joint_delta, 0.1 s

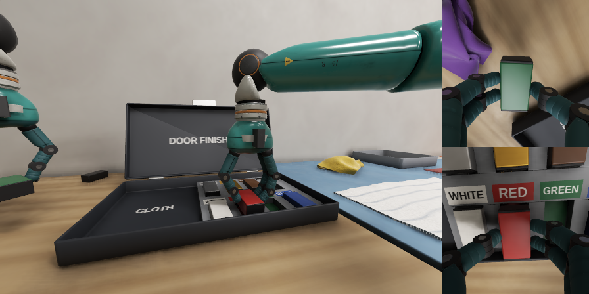R joints 102 36 -69 93 -95 93 -32, 481 -4 54, 0 0 -100, 35 -94 0, 32, tips 0 -25 145, 12 24 146, -12 24 146. L joints 95 110 -76 122 -78 78 17, 382 403 103, 1 0 -100, 95 -30 1, 32, tips 0 25 145, 12 -24 146, -12 -24 146. Torso joints 418. Base. Camera 193 13 190, 98 14 -14, 14 -99 0

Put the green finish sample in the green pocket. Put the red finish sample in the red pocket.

R492498495497491492497485t500507498i500494499m500495498 L507461515512493514522485t500490497i500507498m500508498 B500500500
